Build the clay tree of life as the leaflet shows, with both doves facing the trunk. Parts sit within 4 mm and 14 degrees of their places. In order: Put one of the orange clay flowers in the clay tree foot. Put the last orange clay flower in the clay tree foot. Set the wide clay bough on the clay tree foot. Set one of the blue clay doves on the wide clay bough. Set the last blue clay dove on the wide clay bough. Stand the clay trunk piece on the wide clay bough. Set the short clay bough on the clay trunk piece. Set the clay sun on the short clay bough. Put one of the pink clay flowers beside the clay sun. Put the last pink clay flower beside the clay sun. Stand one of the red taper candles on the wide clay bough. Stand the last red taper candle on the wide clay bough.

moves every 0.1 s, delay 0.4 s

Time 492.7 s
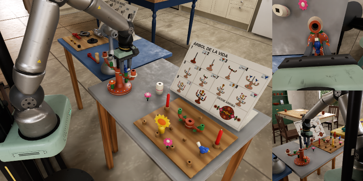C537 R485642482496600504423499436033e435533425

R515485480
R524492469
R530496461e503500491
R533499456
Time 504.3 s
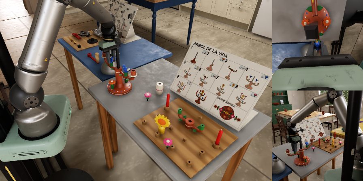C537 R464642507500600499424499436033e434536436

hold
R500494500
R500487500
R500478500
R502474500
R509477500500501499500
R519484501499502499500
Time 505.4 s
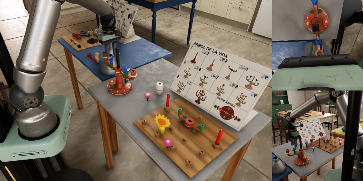C537 R466631507501600499423500436033e432534433

R552510508492507494500
R551512504492507494515
R550514501492507494500
R550516494492507494508
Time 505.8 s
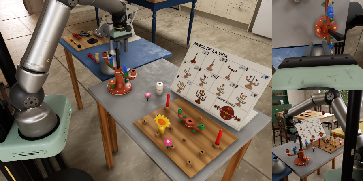C537 R483629509505599491419499441033e440541439

R547519486492507495500
R542520477492507495500
R536521468491507495500
R528521462491507496500
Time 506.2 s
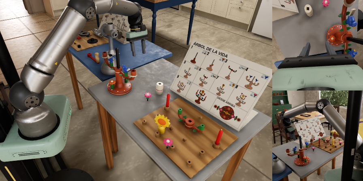C537 R506634512511597478413499450052e450555451

R520522459493506497500
R514523458495504497500
R508522465497502498500
R504521475
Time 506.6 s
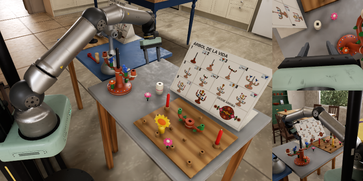C537 R526644500515592463408500462060e460569456

R501518487
R500514495
R500508500
hold
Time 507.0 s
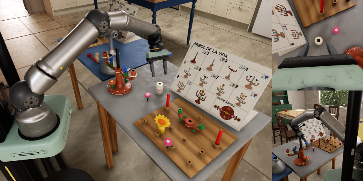C537 R531653485516588456406500467060e462568452

hold
R500501500
hold
hold
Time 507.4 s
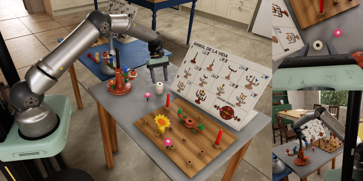C537 R532659481516588456406500467060e463568451

hold
R500503500
R500506500
R500511500
R500515500500500500490
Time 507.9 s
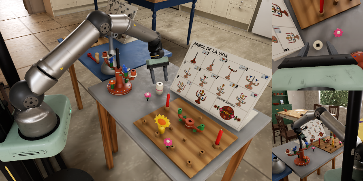C537 R532659481516588456406500467060e463568451

R500516500
R500514500500500500490
R500510500
R500506500
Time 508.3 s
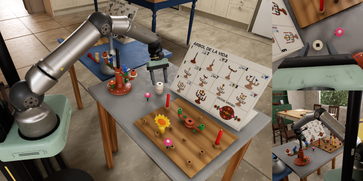C537 R532663481516588456406500467060e463570452

hold
hold
R500500501500500500484
hold
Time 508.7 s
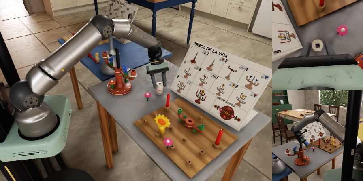C537 R532668481516588456406500467049e465573453

R500500500
hold
R500500500500500500495
hold
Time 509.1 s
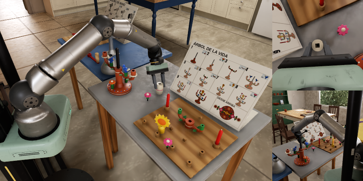C537 R532669481516588456406500467037e465573453

hold
R500494500
R499487500
R497476500
R494468501500499500500
R486462503500497500500
R477459505500496500500
R472458506500494500500
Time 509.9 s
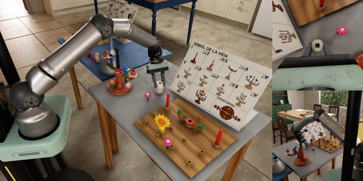C537 R532666481516588456406500467037e464571453

R470459507499493500500
R468460507499493500500
R467461507500493501500
R466462507500493501500
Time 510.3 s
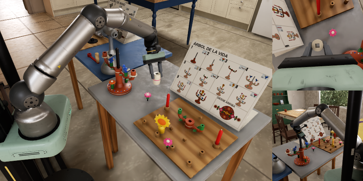C537 R526650483518588457407501463037e457560449

R465463508500493500500
R465463508500492500500
R464464507499493500500
R464465508499493500500
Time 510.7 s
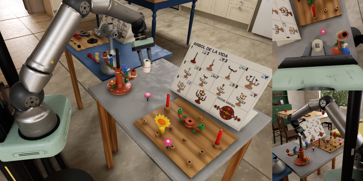C537 R510630486523588459412500452037e442544443

R464466508500493501500
R466470507500495501500
R469475507500497500500
R475483506
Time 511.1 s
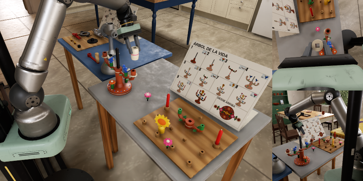C537 R496616489527588462418501443037e433537439

R481490503
R490501502
R495508501
R499508501
